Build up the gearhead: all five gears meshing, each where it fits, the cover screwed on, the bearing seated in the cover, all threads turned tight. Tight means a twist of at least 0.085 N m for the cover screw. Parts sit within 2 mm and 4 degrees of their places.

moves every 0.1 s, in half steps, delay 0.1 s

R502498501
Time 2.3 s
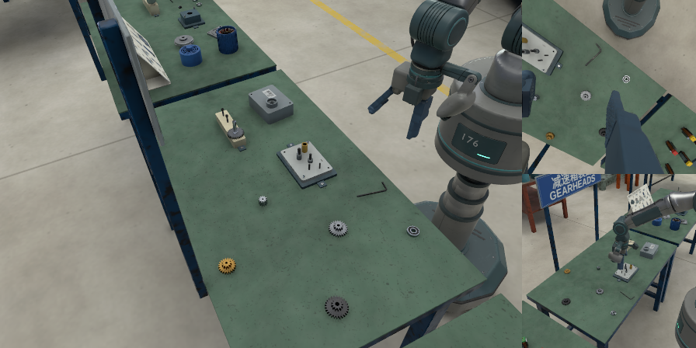C546 R573654426500600500570500429090e640544476

B504498500
B513494500
B525488500
B537481500
B547476501
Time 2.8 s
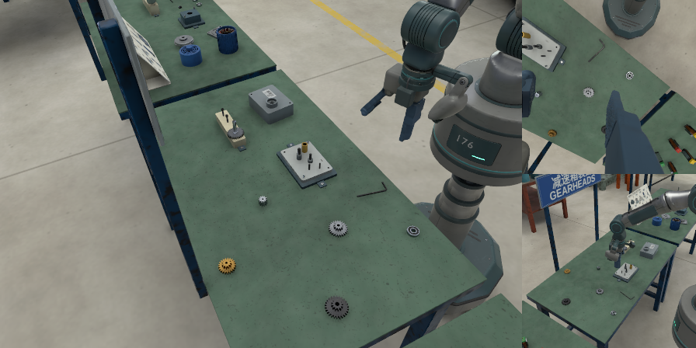C546 R566653423500600500570500429090e634544474

B554473501
B557472500
B558472500
B555473500
B549476501
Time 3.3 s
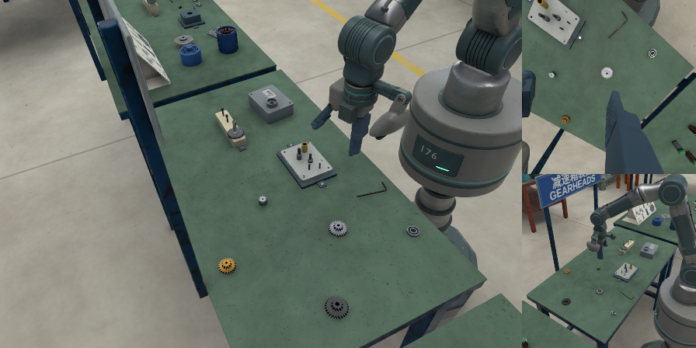C546 R533654412500600500570500429090e600544463

B539480500
B528486500
B515492500
hold
hold
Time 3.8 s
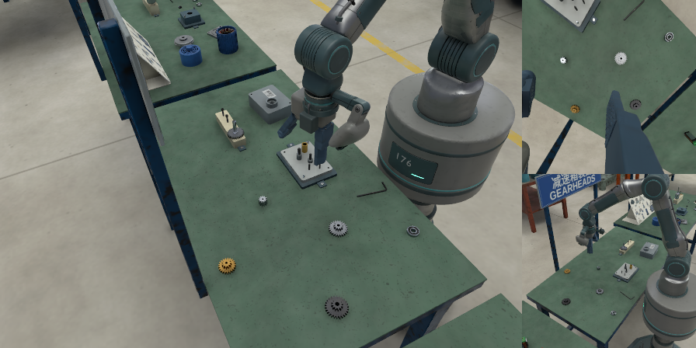C546 R519654408500600500570500429090e587543459

hold
hold
hold
hold
hold
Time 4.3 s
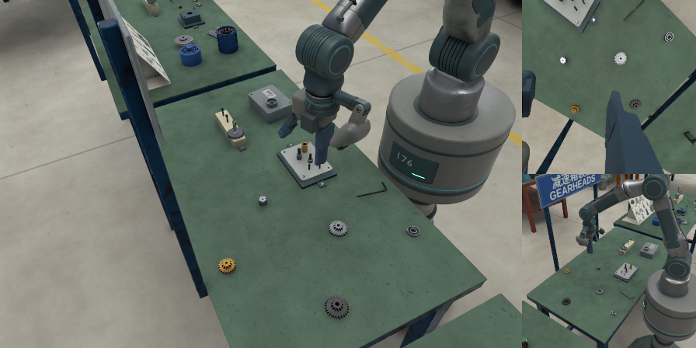C546 R520654408500600500570500429090e586544459

R502498501
R502506501e495510496
R502520501e497524498
R502536501e497540498
R502546501e495548496
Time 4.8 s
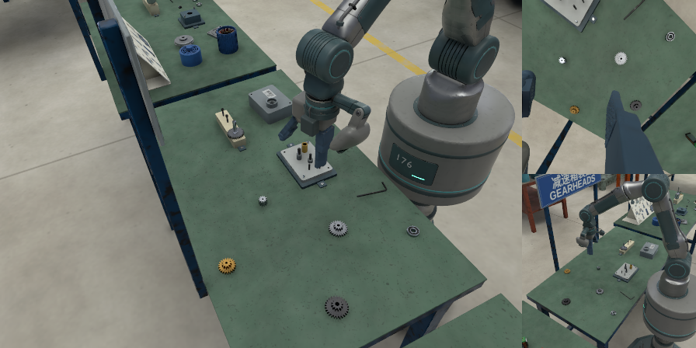C546 R520657408500600500570500429090e586546459

R502554501e492550494
R503550502e494548495
R503544502e497546498
R502538501e498544499
R503538500e497544498
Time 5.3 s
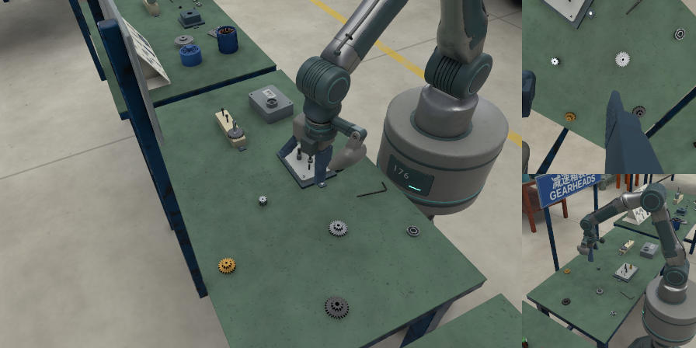C546 R520670408500600500570500429090e586557458

R503540500e495544496
R502540501e497544498
R502540501e497546498
R502540501e497546498
R502538501e498544499
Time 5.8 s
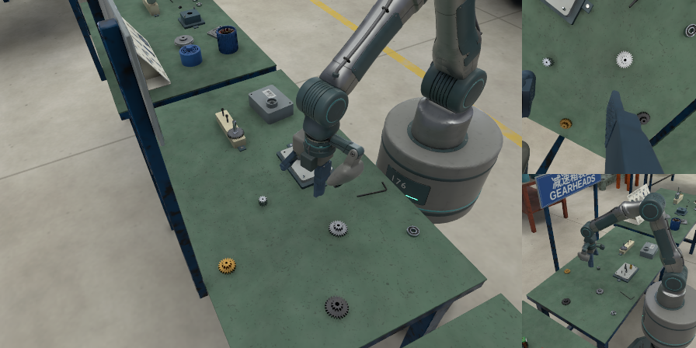C546 R520681408500600500570500429090e586569458

R502528501e502542501
R502514501e502528501
hold
hold
hold
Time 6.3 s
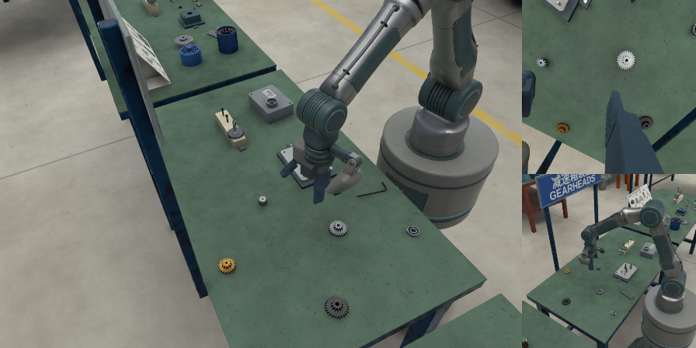C546 R520686408500600500570500429090e586576459

hold
R489486494498500499496
R471480486498500499487
R441498471497500498500
R421524462496500495480
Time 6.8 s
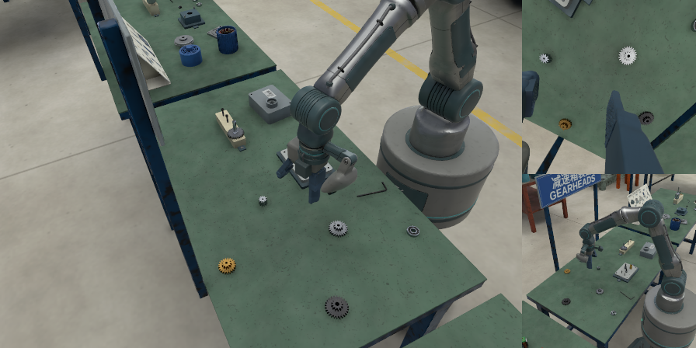C546 R516684406501600499570499429079e585577458

R408540456495500494500
R408540456494500495491
R408538456494500498500
R408538456494500498490
R409540455494500495500
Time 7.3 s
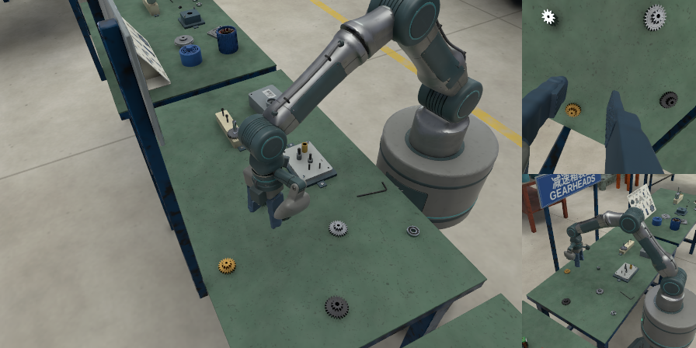C546 R489695394506600495570492429048e560596445

R409540455494500495491
R408538456492500497500
R414536458494500498497
R437534468496500499500
R461532479497500500500
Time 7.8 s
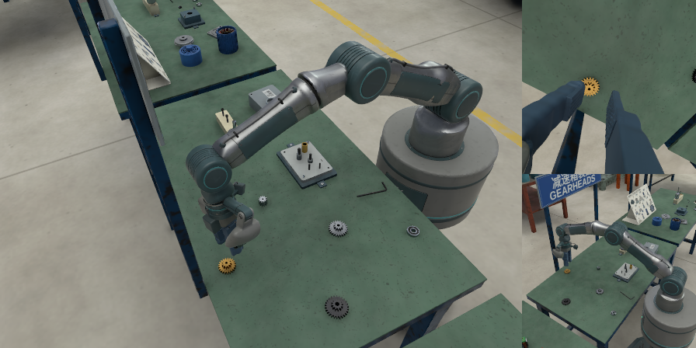C546 R468704384511599491570486430036e543619439

R482516491
hold
R503496500
hold
hold
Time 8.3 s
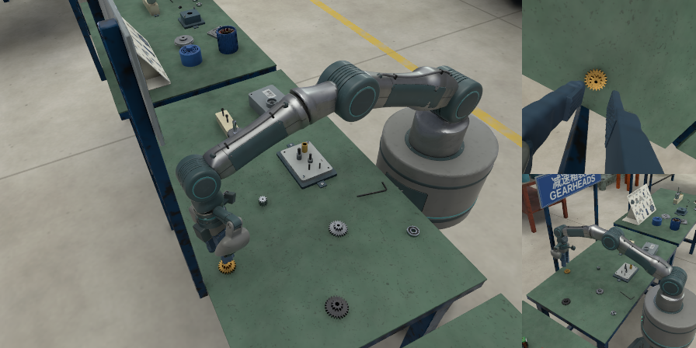C546 R464707383511599490570485430036e539629437

hold
R504496501
R504494501
hold
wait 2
R502518504498500499497
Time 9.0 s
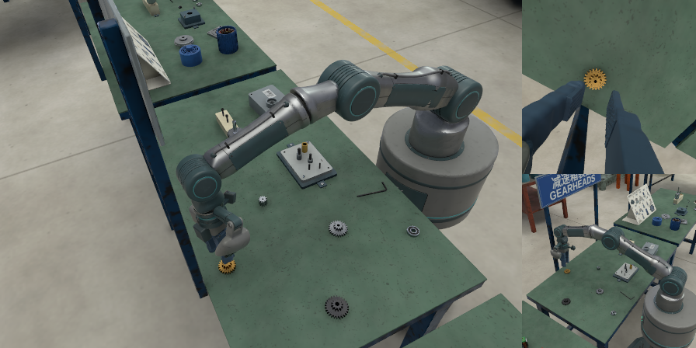C546 R464707382511599490570485430036e539628436

R501538506498498499496
R500554507
R499554504
R501548506
R500534503
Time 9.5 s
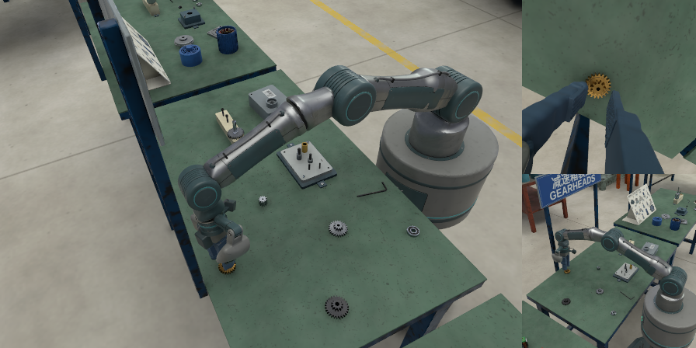C546 R464717384512599489570484431032e537632436

R503516502
hold
hold
R502496501500498500484
hold
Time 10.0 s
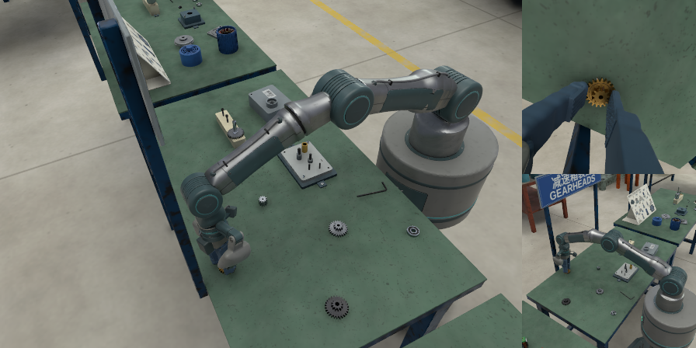C546 R463722384511599489571484431032e536634436

hold
hold
hold
hold
R510476507
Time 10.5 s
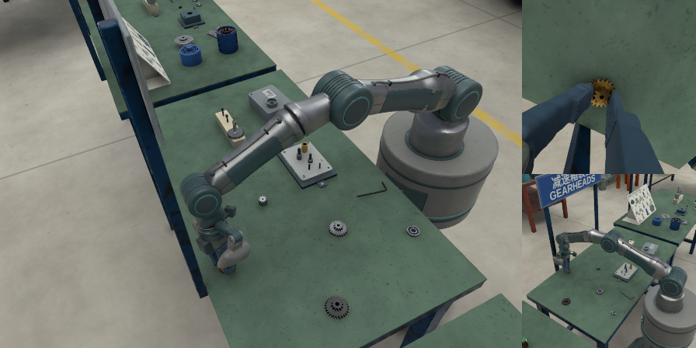C546 R463722384512599489571484431024e536635436

R518456519
R537452547500502503500
R556468576
R565478590500502500500
R566480592
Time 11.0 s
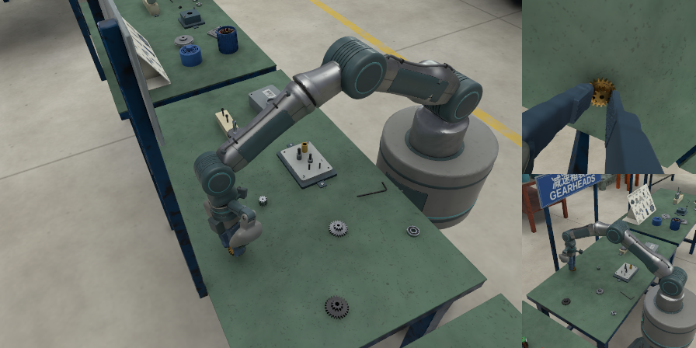C546 R471715395510599489571485431024e542618442

R568482590
R569482591501502498500
R569482591
R566480592
R566480592
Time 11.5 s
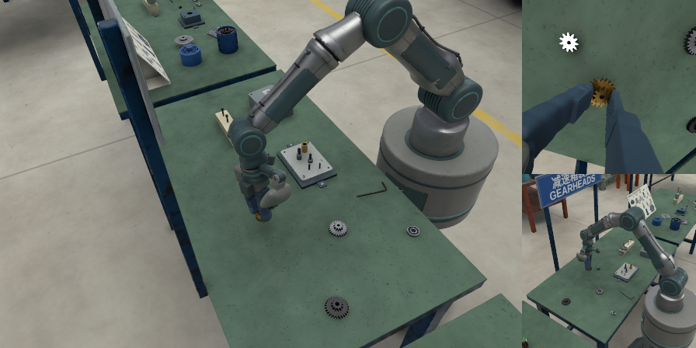C546 R489711418510599488570484430024e554596456

R566482592503502500500
R566482592
R568482590
R568482590502502497500
R566482592
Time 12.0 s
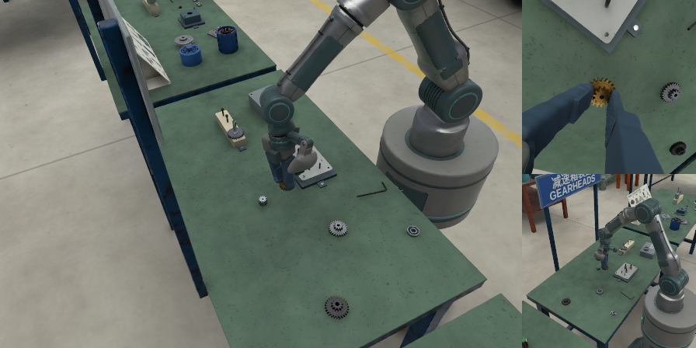C546 R506707442510599488569485429024e568583468

R565482590
R563484586
R550494567
R534502545
R516504522501502498500
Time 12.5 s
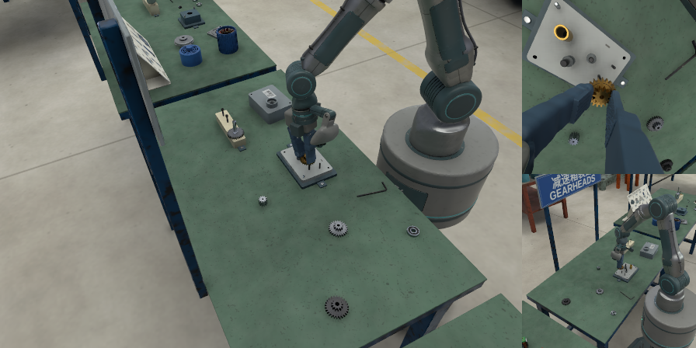C546 R522705463511599488568484428024e581575479

hold
R502498501
hold
hold
R500506500
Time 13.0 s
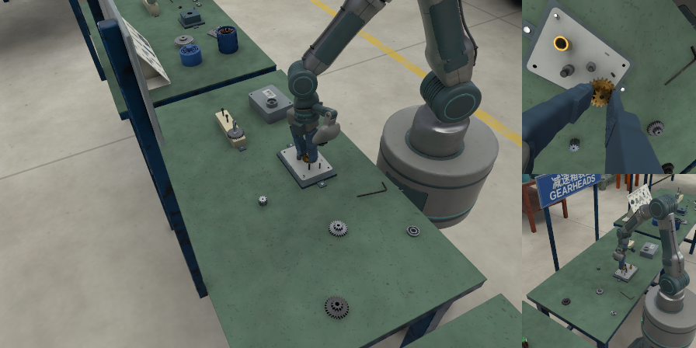C546 R522706464511599489567484428024e581575479

R500516500
R501520498498500499500
R501518498
R503514500
R503510500
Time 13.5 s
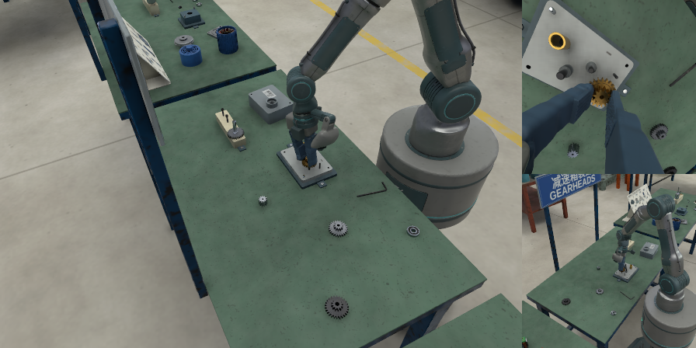C546 R522711464512599488567483428024e577577479

R502512501
R502514501
R502514501
R502510501
R502512501
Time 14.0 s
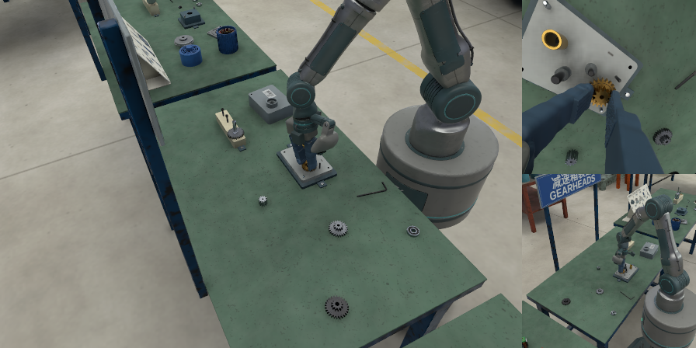C546 R522715463512599488567483428024e575578479

R502514501
hold
hold
R502498501
hold
R502498501500500500510
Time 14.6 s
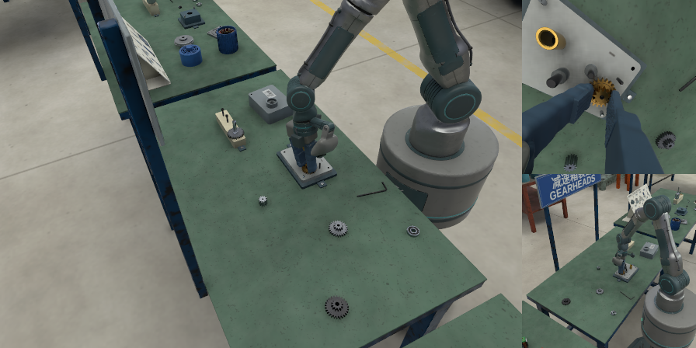C546 R522717463512598488567483428024e573579478

R502498501500500500506
hold
hold
R502496501
R502476501
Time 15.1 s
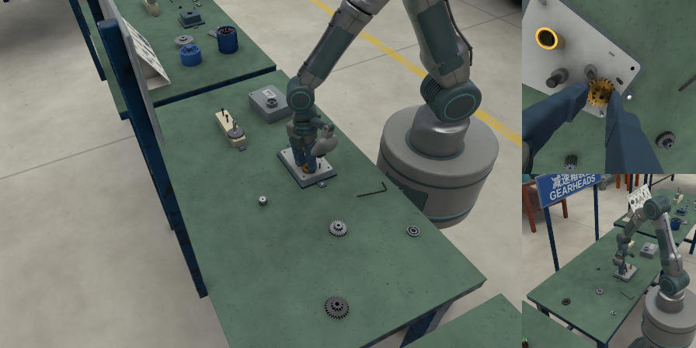C546 R522717463512598487567482428030e572579478

R497454498
R479440482502502501500
R457444461502506501503
R433464443502508501500
R421486432500510500504
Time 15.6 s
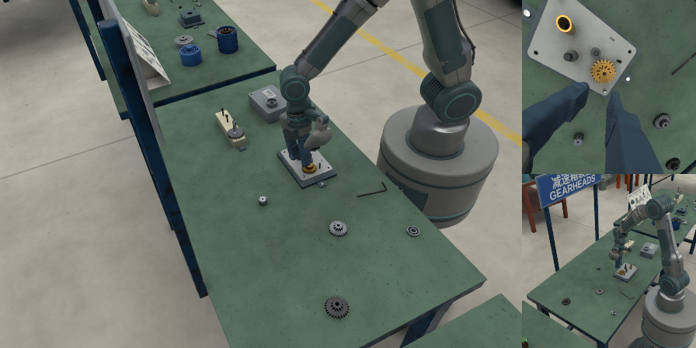C546 R513705457511599488565484425031e575578476

R416498428500510500500
R415500430499510502500
R417504431499512504500
R423510436500510503500
R449526455500508503500
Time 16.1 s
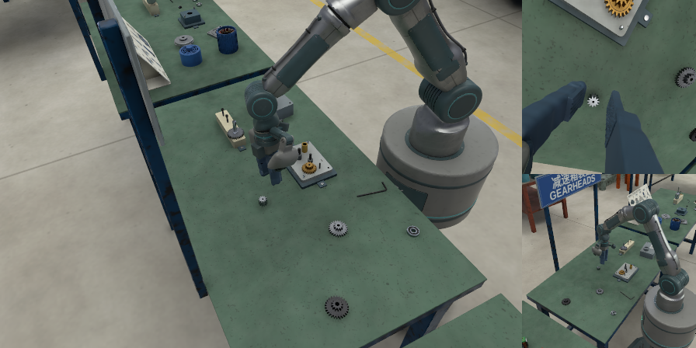C546 R493706441509599488558485420034e563586469

R473536475
R493526492
R500508500
hold
hold
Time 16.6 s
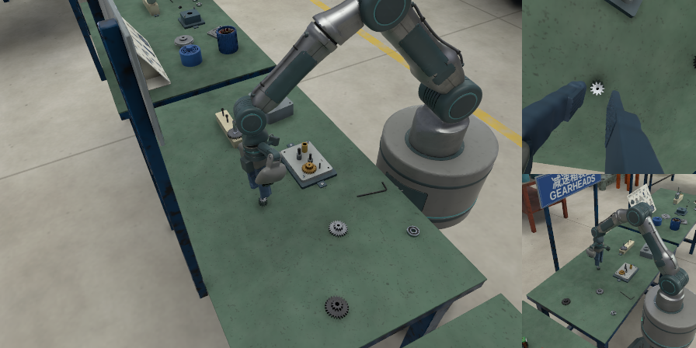C546 R487712436509599488556485418034e556592465

R503512500
R502526501498498499497
R503538502
R503536502
R503532502
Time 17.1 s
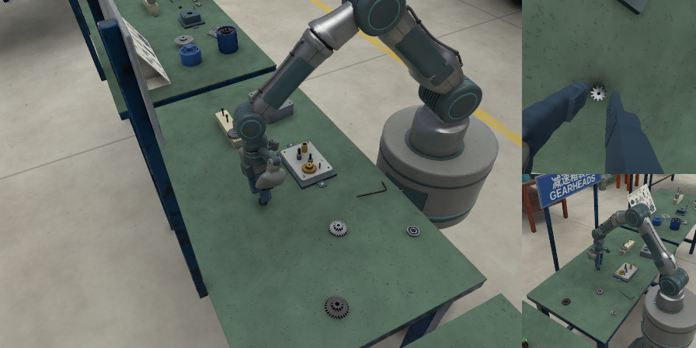C546 R487718436509599487557484419031e553594465

R500522503
R500510503
hold
R503498500
R503498500500500503484
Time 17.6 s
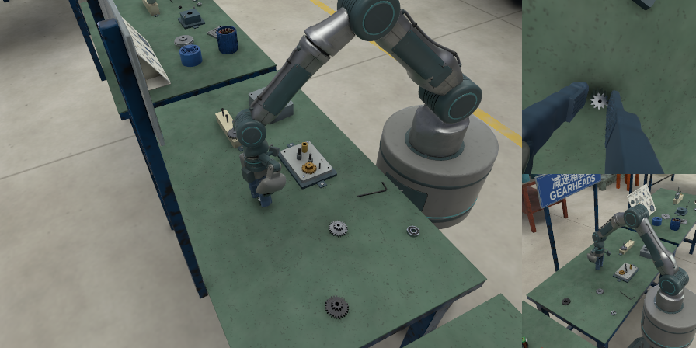C546 R487722437509599487557484419031e551596464

hold
R503496500500500500500
hold
hold
hold
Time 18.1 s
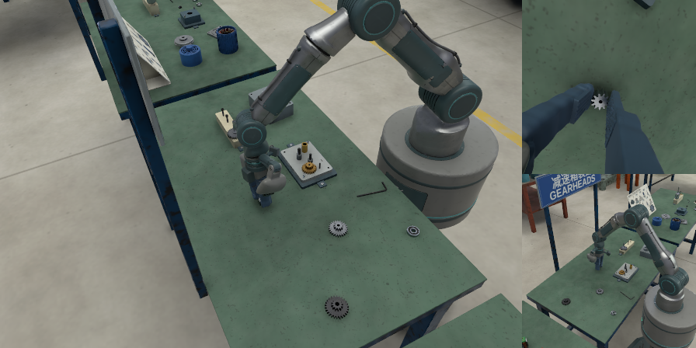C546 R487722437509599487557485419024e551596464

R503474500
R504452501
R512428507500504500500
R524422515500512500500
R543434529500522500500
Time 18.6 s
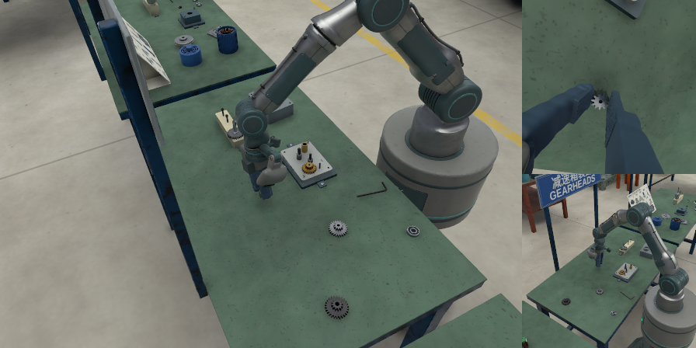C546 R489710438508599487554485417024e558590467

R562456541500530500500
R573478546500536500500
R573490549501538498500
R573498549501536498500
R573498549501536498500
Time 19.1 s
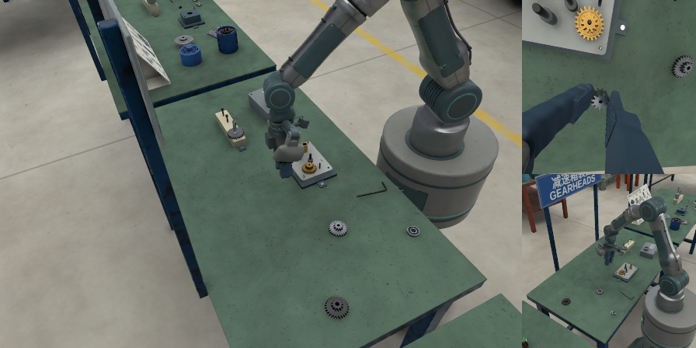C546 R504705448504599485529485405024e571580473

R573498549500536500500
R573496549500536500500
R573498549501536498500
R568502546501534498500
R551516533501524498500
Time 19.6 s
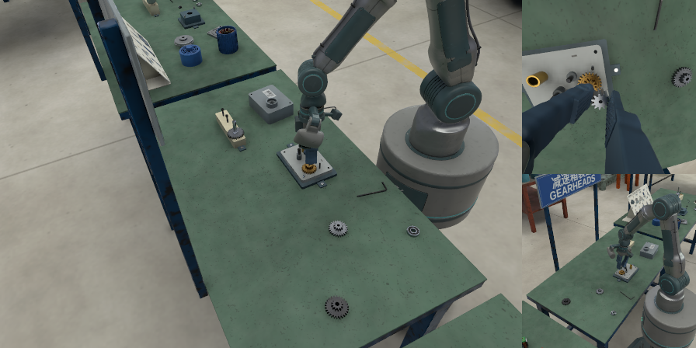C546 R523705461499599484497484401024e587573479

R530526520503514500500
R514522508
R506506502500502500500
hold
R503496500
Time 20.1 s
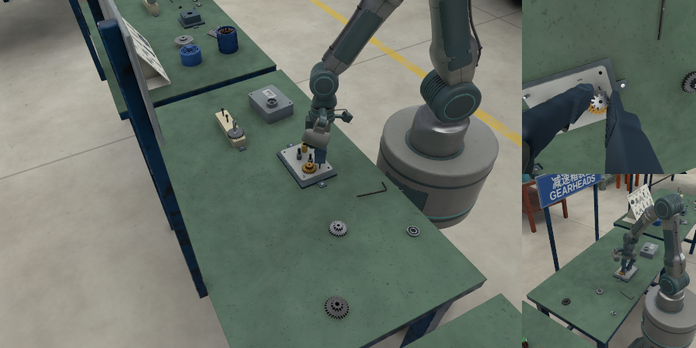C546 R528709464498599485487485402024e589572481

R503500500
R503504500499500502500
R506508499496502502500
R506508499496502502500
R503508500
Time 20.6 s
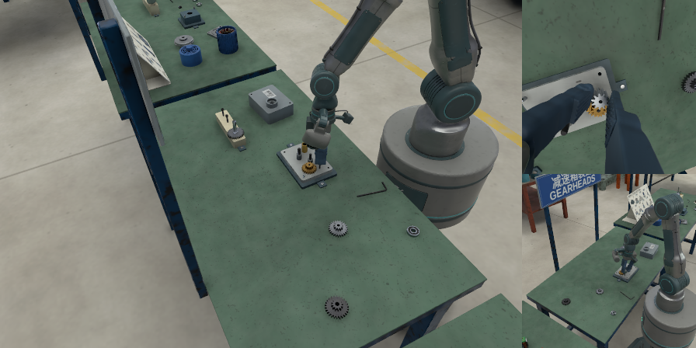C546 R529711464497598483487482402024e588572481

R503512500
R502516501
R503514500
R503512500
R503512500
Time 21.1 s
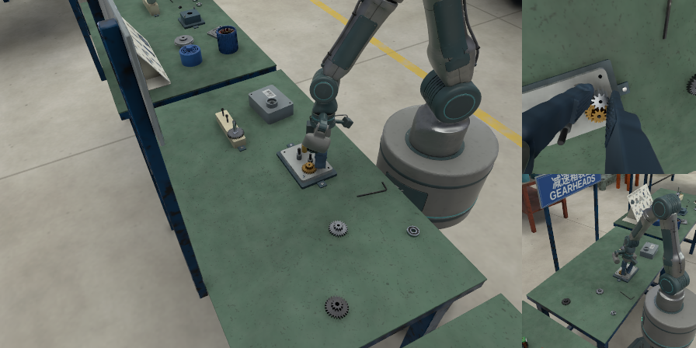C546 R529715464497598483487482402024e584574481

R503512500
R503508500
hold
hold
R503498500500500500510
R503498500500500500505
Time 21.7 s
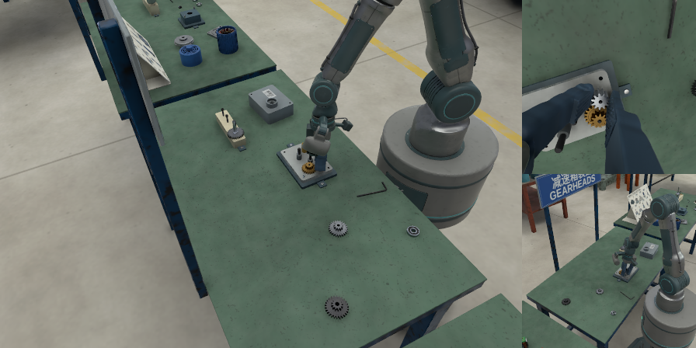C546 R529717464497598483487482403024e582574480

hold
hold
R502494501
R503476500
R504456495
